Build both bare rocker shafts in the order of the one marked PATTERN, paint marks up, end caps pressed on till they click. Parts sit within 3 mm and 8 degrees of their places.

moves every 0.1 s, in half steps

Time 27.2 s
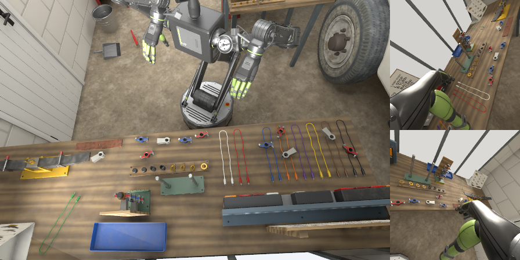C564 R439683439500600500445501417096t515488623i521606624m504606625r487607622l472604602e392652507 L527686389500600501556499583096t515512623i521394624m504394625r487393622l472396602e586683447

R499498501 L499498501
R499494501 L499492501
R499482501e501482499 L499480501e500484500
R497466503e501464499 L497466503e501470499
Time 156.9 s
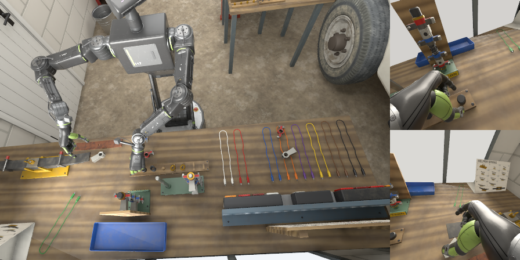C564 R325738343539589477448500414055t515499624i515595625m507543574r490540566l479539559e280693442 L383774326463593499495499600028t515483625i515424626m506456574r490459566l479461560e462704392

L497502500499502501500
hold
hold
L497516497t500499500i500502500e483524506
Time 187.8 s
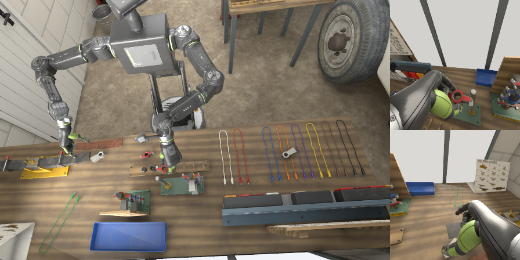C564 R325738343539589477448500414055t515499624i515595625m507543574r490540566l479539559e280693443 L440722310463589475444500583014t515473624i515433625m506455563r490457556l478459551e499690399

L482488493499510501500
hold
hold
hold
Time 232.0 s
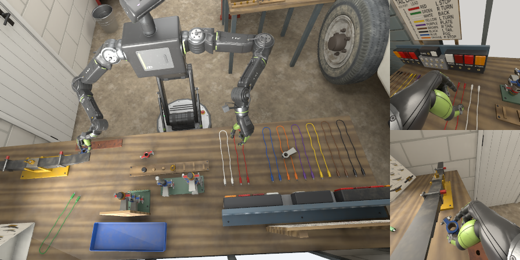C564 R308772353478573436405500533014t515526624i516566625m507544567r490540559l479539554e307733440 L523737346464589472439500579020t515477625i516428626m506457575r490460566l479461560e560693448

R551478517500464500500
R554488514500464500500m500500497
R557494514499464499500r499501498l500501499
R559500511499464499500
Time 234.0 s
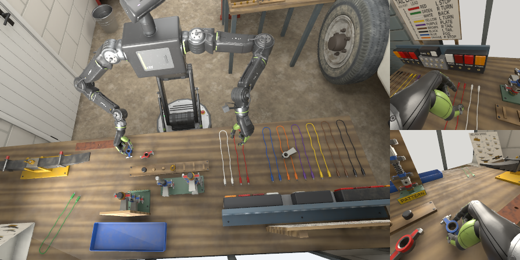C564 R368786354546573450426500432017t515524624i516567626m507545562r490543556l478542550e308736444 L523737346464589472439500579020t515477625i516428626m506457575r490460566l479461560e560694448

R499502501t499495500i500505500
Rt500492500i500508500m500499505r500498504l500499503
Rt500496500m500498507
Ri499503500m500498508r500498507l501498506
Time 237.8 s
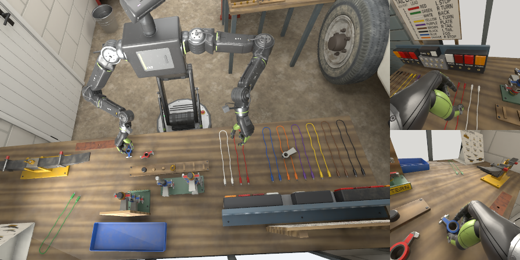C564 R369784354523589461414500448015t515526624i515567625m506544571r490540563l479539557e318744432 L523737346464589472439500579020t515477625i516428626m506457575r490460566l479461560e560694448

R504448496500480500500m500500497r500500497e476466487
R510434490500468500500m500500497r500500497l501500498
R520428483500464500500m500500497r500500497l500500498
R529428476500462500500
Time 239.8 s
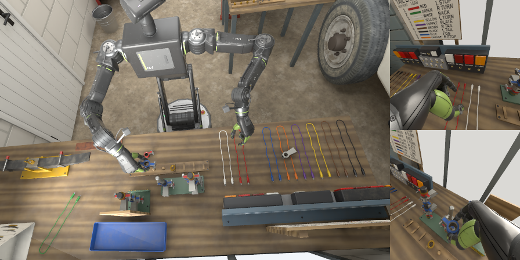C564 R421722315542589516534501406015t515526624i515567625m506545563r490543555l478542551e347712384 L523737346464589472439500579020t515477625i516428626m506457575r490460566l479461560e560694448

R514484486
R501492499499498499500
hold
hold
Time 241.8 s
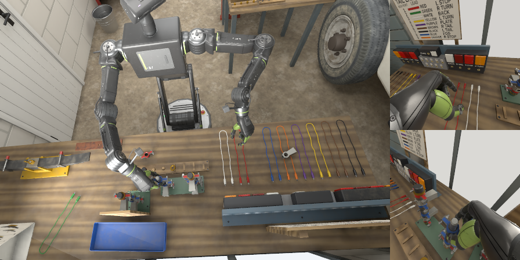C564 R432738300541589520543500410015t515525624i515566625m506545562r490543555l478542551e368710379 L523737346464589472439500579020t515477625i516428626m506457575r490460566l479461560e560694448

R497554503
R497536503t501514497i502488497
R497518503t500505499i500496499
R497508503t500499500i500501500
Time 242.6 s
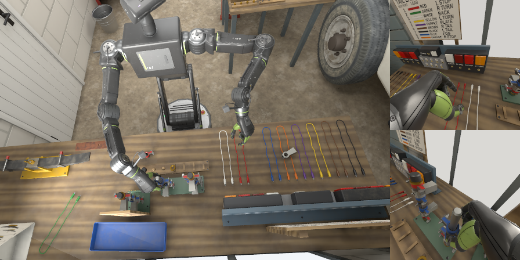C564 R432746300541589520543500410025t515519624i515573625m506544565r490542558l478541553e368714380 L523737346464589472439500579020t515477625i516428626m506457575r490460566l479461560e560694448

Rt500499500i500503500m500500506r500498507l501498505
Rm500500506r500499504l500500503
Rm500500505l500500503
R497496506m500499504r500500502l500500503
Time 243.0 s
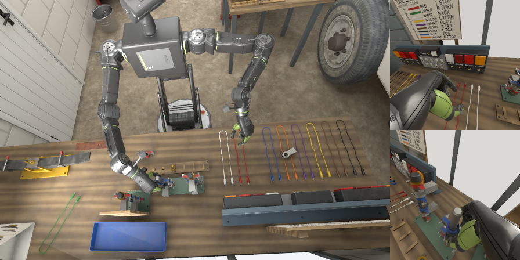C564 R432746300541589520543500410026t515519624i515575625m506544573r490541562l478540557e368714380 L523737346464589472439500579020t515477625i516428626m506457575r490460566l479461560e560694448

Rr500500502l501500502
R497498503m500500501r500500502
Rr500500502l501500501
hold
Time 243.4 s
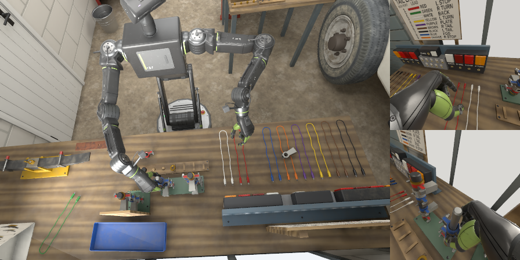C564 R432746301541589520543500410026t515519624i515575625m506543574r490541565l479540559e368715380 L523737346464589472439500579020t515477625i516428626m506457575r490460566l479461560e560694448

R497490503t500497500i500503500l500499501 L507502501500494500500t500511500i500490500
R493480501 L524512498500484500500t500523500i500478500
R482470496t500497500 L540522497497474500500t500527500i500474500
R467464488 L551528497497468500500i500482499
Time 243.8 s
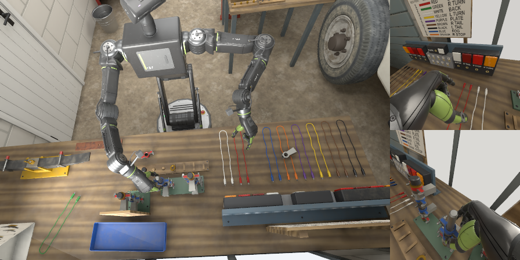C564 R430742299541589520543500410030t515516624i515578625m506544574r490541566l478539560e367713380 L530741345468589467428500569057t515502625i515403626m506457575r490460566l479461560e560694449

R448460488500506500500t500505500i500496500e476474496 L555530498499464501500t500509499
R432458498500516500500t501510499i501492499m500500498r500500498l501500498e446490503 L554530497497464500500
R414458508500524500500t500504500i500497500m500500501r500500501l501500500e422502513 L555530498499464499500
R403464519500528500500t500497500i500502500m500500501 L555528501499464499500
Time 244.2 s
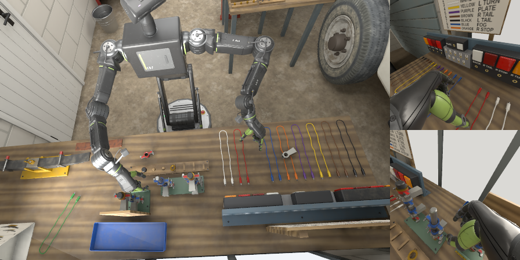C564 R414733299543589514530500405021t515522624i516573625m506543574r490540565l479539559e355711381 L544749343479588458412501547062t515507624i516403626m506457575r490460566l479461560e560696448

R397474528500532500500l500500501 L557530502497464500500
R397486536500532500500 L558530501497464500500
R399494543500532500500t500499500i499501500 L559530502499464499500
R399500549501532499500 L559530502499464499500
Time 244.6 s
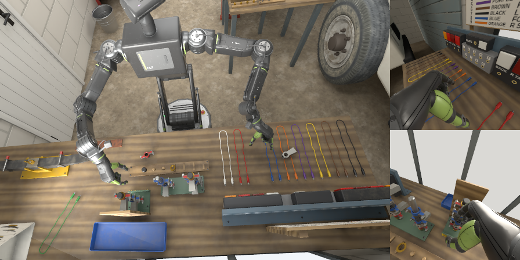C564 R391731306545589502505500400027t515517624i515576625m506544574r490540566l479539560e334715391 L558756343491588453402501521062t515507624i516403626m506457575r490460566l479461560e559698445

R400504550501532499500 L559530502497464500500
R401508552500530500500 L561530504497464500500
R404512555500530500500 L561530504500464500500e490510468
R406514556500532500500 L562530502500464500500
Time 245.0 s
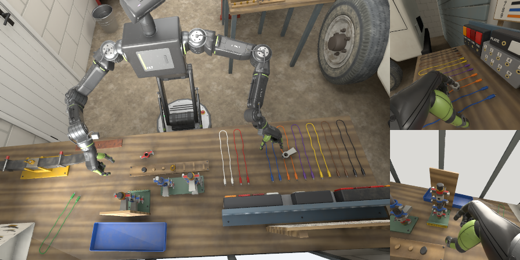C564 R370733317544589491481499402028t515517624i515576625m506544574r490540566l479539560e317718406 L572763343504587451400501494062t515507624i516403626m506457575r490460566l479461560e557701440

R404514557500532500500e433484580 L565528502497462500500
R406514559501530499500 L567530504497462500500
R410512557501530499500 L567528504499464499500
R416512554500530500500 L565530502499466499500
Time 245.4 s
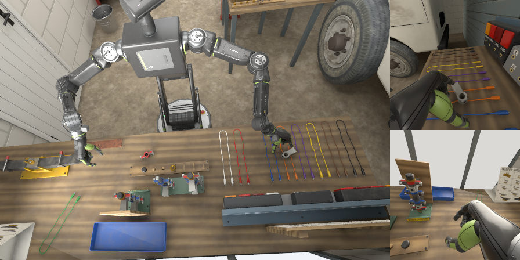C564 R349736329541589480458500409028t515517624i515576625m506544574r490540566l479539560e303713424 L587770344518586453406501466062t515507624i516403626m506457575r490460566l479461560e554705432

R427508546501526501500 L561526501499470499500
R447504534501518501500 L547518501497476500500
R468502521500512500500 L530512501499484499500
R486500511 L513504501
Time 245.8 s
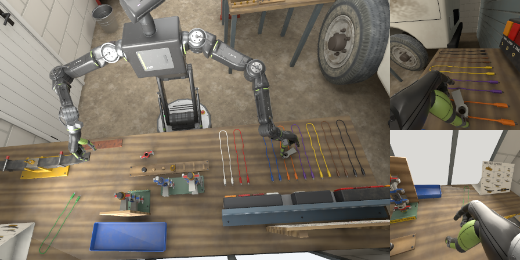C564 R339738335538589475446500416028t515517624i515576625m506544574r490540566l479539560e297706435 L597775344525586455412500452062t515507624i516403626m506457575r490460566l479461560e549709425

L501498501500498500500
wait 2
R499498501
hold
R500500500
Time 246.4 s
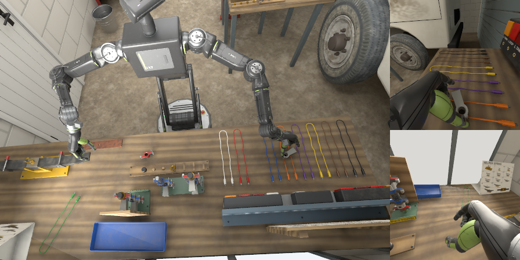C564 R339738335538589476446500416028t515517624i515576625m506544574r490540566l479539560e297705436 L597775344525586455412500452062t515507624i516403626m506457575r490460566l479461560e549710424

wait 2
R499498501
hold
L500500500t500497500i500499499
L500518497500502500500t500495501m500500499r500500499
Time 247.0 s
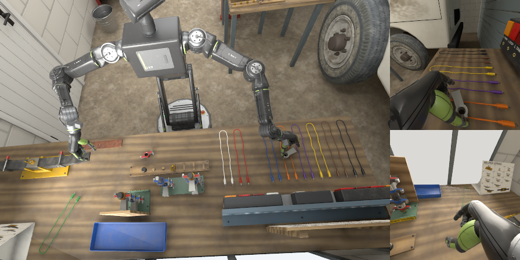C564 R339738335538589476446500416028t515517624i515576625m506544574r490540566l479539560e297706435 L597775343525586455412500452059t515505624i516405627m506457575r490460566l479461560e549710424

L499536496500506500500t500498500m500500499r499500500
L499540499t500495501i500499500r500500499
L499536501t500489502i500505501m500500497r500500497l500500497
L499522501t500497499i500496498m500500501r501500500l501500500
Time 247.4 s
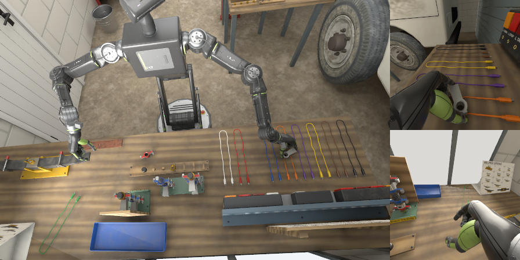C564 R339738335538589476447500416028t515517624i515576625m506544574r490540566l479539560e297706435 L597784343524586455411500454051t515497626i516407627m506457572r490460564l479461558e546714422

L499510501t500501499i500494498r500500501l500500501
L499504501t499503499i499497499m500500502l500500501
Lt500493501i500506501m500500498r500499498l500500498
Lt500497501i500501500m500500497r500500497
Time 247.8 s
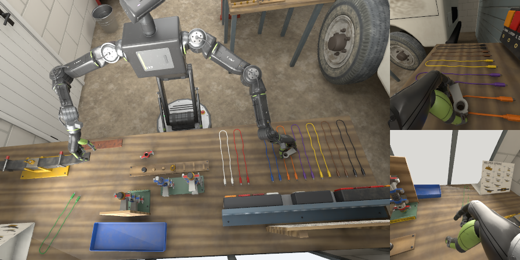C564 R339738335538589476447500416028t515517624i515576625m506544574r490540566l479539560e297706435 L597785343524586455411500454051t515498625i516408627m506457573r490459564l479461558e546715422

Lt500496501i500501500m500500497r500500497l500500497
Lt500495500i499501500m500500497r500500498l500499498
Lt500493500i499502500m500500497r500499498
L499496501t500492500i499504500m500500497r500499498l500499498
L497484500500502500500t500492501i500505501
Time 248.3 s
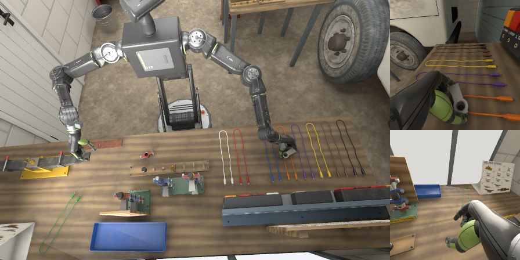C564 R339738335538589476446500416028t515517624i515576625m506544574r490540566l479539560e297706435 L597785343524586455411500454051t515498625i515408627m506457569r490459561l478460555e546715422

L496466499500504500500t500490501i500506501m500499498r500499498e513476507
L487440493499514501500t501488501i501506501m500499498l501500499
L474420486499524501500t501488500i500508500r499499498
L460412481500530500500t500493500i500506500m500500498l500499498
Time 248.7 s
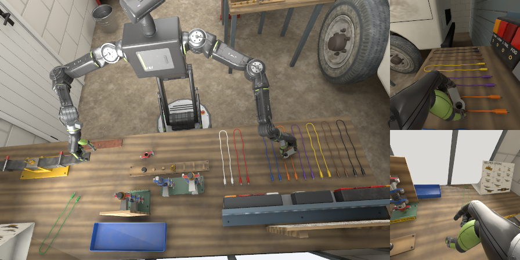C564 R339738335538589476447500416028t515517624i515576625m506544574r490540566l479539560e297706435 L593773340519586452407500464037t516488626i516416629m506456566r490458559l479460554e551708426

L447410476499534499500t500493499i500507499r500500498
L439414474500536500500t500503499i500488497m500501508r500502507l500502506
L445430479500530500500t500499499m500501509
L470464490500516500500t499496499i499491498
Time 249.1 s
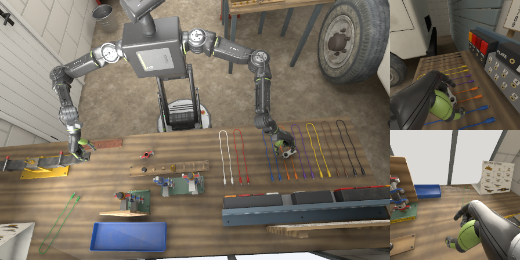C564 R339738335538589476447500416028t515517624i515576625m506544574r490540566l479539560e297706435 L581756335507586449401500488037t515486625i515410626m506457572r490460564l478461558e555701432

L493490499t500496499i500502499
L501498501t500495500r500500501
Lt500497500i500505500
Lt500498500i500506500
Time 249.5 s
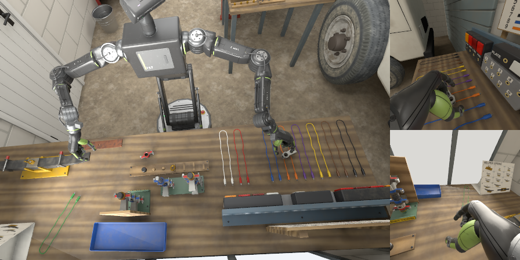C564 R339738335538589476447500416028t515517624i515576625m506544574r490540566l479539560e297706435 L580755334505586449401500490030t515479624i515412625m506457574r490460566l478461559e555701433

Lt500498500i500506500
Li500505500
Lt500498500i500505500
Lt500498500i500505500
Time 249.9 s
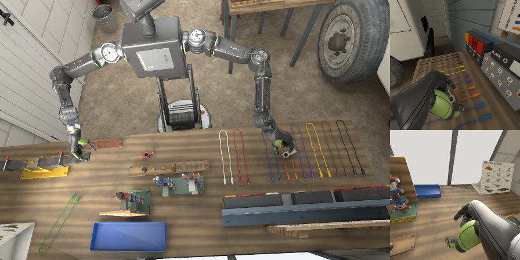C564 R339738335538589476447500416028t515517624i515576625m506544574r490540566l479539560e297706435 L580755335505586449401500490025t515478624i515419625m506457574r490460566l478461559e555701433

Lt500497500i500505500
Lt500497500i500505500
Lt500497500i500505500
Lt500497500i500505500
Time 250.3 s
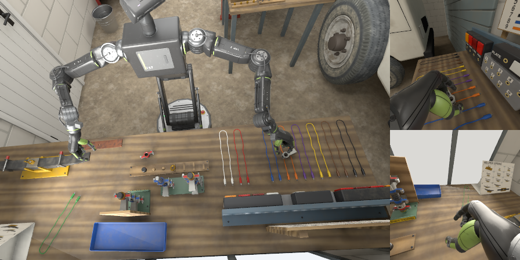C564 R339738335538589476447500416028t515517624i515576625m506544574r490540566l479539560e297706435 L580755335505586449401500490018t515474624i515426625m506457574r490460566l478461559e555701433

Lt500497500i500504500
Lt500496500i500504500
Lt500496500i500504500
Lt500496500i500504500
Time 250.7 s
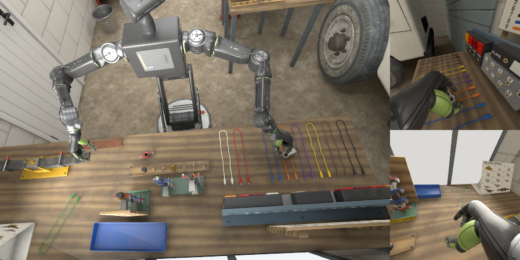C564 R339738335538589476446500416028t515517624i515576625m506544574r490540566l479539560e297706435 L580755335505586449401500490012t515470624i515431625m506457574r490460566l478461559e555701433

Lt500496500i500504500
Lt500496500i500505500
Lt500496500i500505500
Lt500496500i500505500
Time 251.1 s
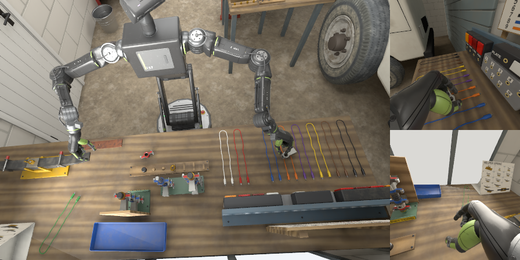C564 R339738335538589476447500416028t515517624i515576625m506544574r490540566l479539560e297706435 L580755335505586449401500490004t516466624i516436625m506457574r490460566l478461559e555701433

Lt499496500i500505500
Lt499496500i500505500
Lt499496500i500505500
Lt500495500i500505500
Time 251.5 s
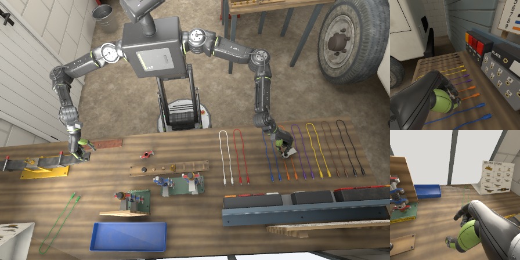C564 R339738335538589476447500416028t515517624i515576625m506544574r490540566l479539560e297706435 L580755335505586449401500490000t515461625i516442626m506457574r490460566l478461559e555701433

L500500503t500503500i500498500
L509510508500494500500t500520500i499484500
L520526514500484500500t500532500i499476500
L528542520500476500500t500539500i499464500
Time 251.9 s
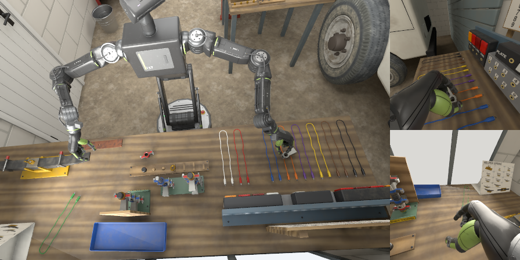C564 R339738335538589476447500416028t515517624i515576625m506544574r490540566l479539560e297706435 L582758336508586449401500484018t515476625i515430626m506457574r490460566l478461559e554702432

L536554524500470500500t500531499i500473500
L540556525500468500500t500518499i500481499
L537554525500468500500
L530542521499474499500
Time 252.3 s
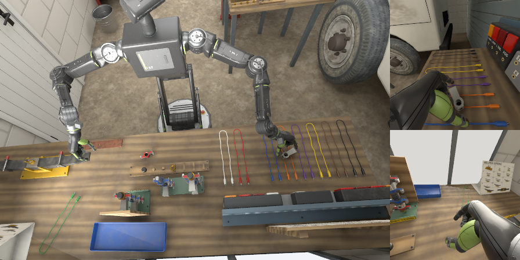C564 R339738335538589476446500416028t515517624i515576625m506544574r490540566l479539560e297706435 L591770341519586453408500462063t515507624i515400625m506457574r490460566l478461559e551708427

L523530517499482499500
L513516510500490500500
hold
hold
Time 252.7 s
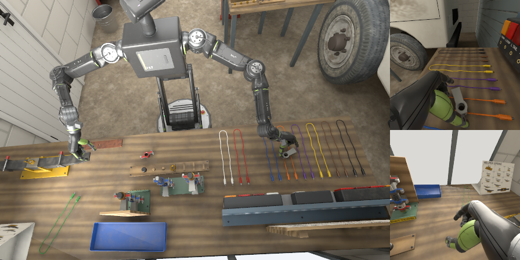C564 R339738335538589476447500416028t515517624i515576625m506544574r490540566l479539560e297706435 L594775343524586454411500454064t515507624i515399625m506457574r490460566l478461559e549710425

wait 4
L499496501
hold
L499498501
L499498501
L500500503t500497500i500503500
L510514501500502500500t500496501i500503501
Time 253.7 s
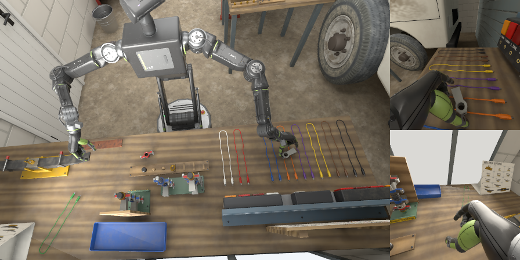C564 R339738335538589476447500416028t515517624i515576625m506544574r490540566l479539560e297706435 L595775343524586454411500454061t515505625i515402626m506457574r490460566l478461559e549710425

L517534500t500498500i500501500
L511540500500502500500t500495501i500505501r500500499
L506536500t500499499i500500499r501500500
L501524501t500498499i500497498r500500501
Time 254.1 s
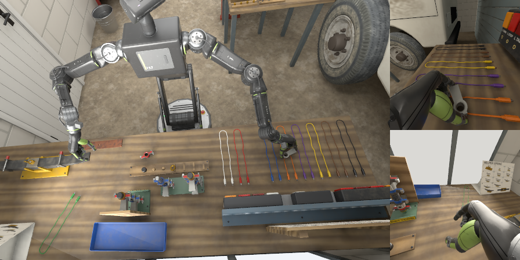C564 R339738335538589476447500416028t515517624i515576625m506544574r490540566l479539560e297706435 L597784343523586454411500455054t515501625i515407627m506457574r490460566l478461559e546714423

L499512501t500499499i500490497r500500501
Lt500496500i500492498
L497500503t500494500
Lt500494500
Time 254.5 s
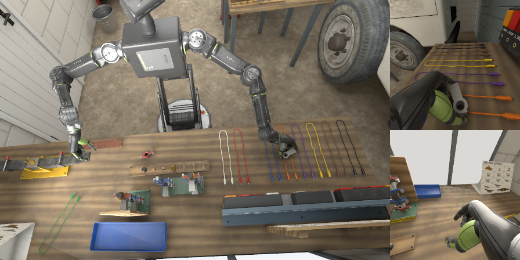C564 R339738335538589476447500416028t515517624i515576625m506544574r490540566l479539560e297706435 L597785342523586454411500455054t515497624i515399625m506457574r490460566l478461559e546715422

L500498503t500498500i500501500
Lt500493501i500509502m500500498r500500498l501499499
Lt500485500i500516503m500500497r500500497l501500497
Lt501479499i501517502m500500497r500500497l501500497
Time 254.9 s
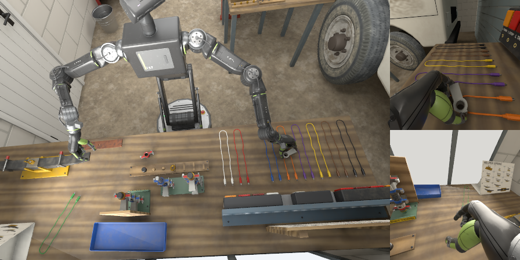C564 R339738335538589476447500416028t515517624i515576625m506544574r490540566l479539560e297706435 L597785343523586454411500455050t515496625i515406627m506457572r490460564l479461557e546715422

Li500514502m500500497r500500497l501500497
Lt501478499m500500497r500500497
Lm500500497r500500497l500500498
Lm500500497r500500497l500500498
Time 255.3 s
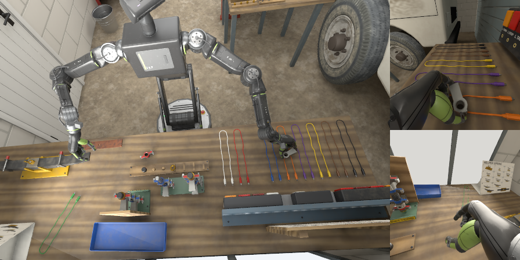C564 R339738335538589476446500416028t515517624i515576625m506544574r490540566l479539560e297706435 L597785343523586454411500455048t515495625i515407627m506456568r490460561l479461555e546715422

Lm500500497r500500497l500500498
hold
L500498503m500500497r500499498l500499498
L499484501500502500500e506486503
L499466499500506500500
